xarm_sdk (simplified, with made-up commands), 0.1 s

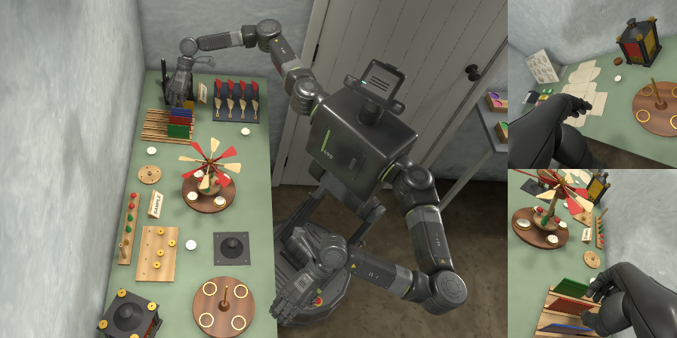R 206 -655 178, 0 0 -100, 88 47 0, 20, tips 14 29 124, 21 64 125, 4 64 125, -12 65 121, -28 67 109. L 483 203 287, 0 0 -100, -100 0 0, 96, tips 15 12 123, 21 -106 124, 4 -106 125, -13 -107 122, -28 -104 102. Base. Camera 939 374 1521, -45 -37 -81, -74 67 10
right.set_servo_cartesian([206.3, -655.0, 178.2, 179.9, 0.3, 118.3])
right.set_gripper_position(176)
right.move_thumb(14.4, 29.3, 124.4)
right.move_index(20.9, 63.9, 125.5)
right.move_middle(3.8, 64.3, 125.4)
right.move_ring(-12.5, 65.0, 121.5)
right.move_little(-27.7, 67.3, 108.7)
left.set_servo_cartesian([483.3, 203.0, 286.6, 179.9, 0.0, -90.0])
left.set_gripper_position(850)
left.move_thumb(15.1, 12.0, 123.1)
left.move_index(21.1, -105.7, 124.2)
left.move_middle(4.0, -106.2, 125.3)
left.move_ring(-12.5, -106.9, 121.5)
left.move_little(-28.1, -104.4, 102.2)
base.move(0.0, 0.0, 0.0)

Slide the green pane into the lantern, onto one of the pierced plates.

right.set_servo_cartesian([228.3, -633.3, 170.0, 179.9, 0.3, 128.3])
right.move_thumb(14.5, 29.2, 124.4)
right.move_index(20.9, 64.0, 125.5)
right.move_middle(3.8, 64.4, 125.3)
right.move_ring(-12.5, 65.4, 121.4)
right.move_little(-27.6, 67.3, 108.7)
left.set_servo_cartesian([483.4, 202.9, 286.9, 180.0, 0.1, -90.0])
base.move(0.1, 0.1, 0.0)
